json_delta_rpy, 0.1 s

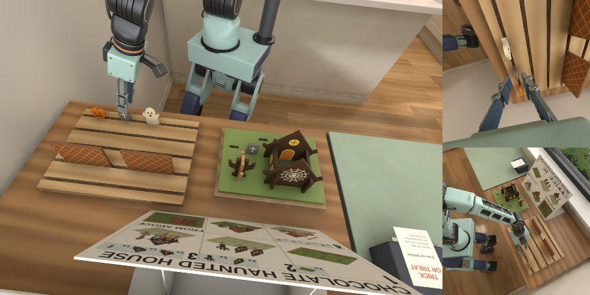R 454 -90 85, 11 -29 -95, 93 36 0, 30. Camera 772 340 545, -54 -21 -81, -45 89 7

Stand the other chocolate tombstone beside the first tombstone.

{"arm": {"position": {"x": 0.8, "y": -5.3, "z": -16.1}}}
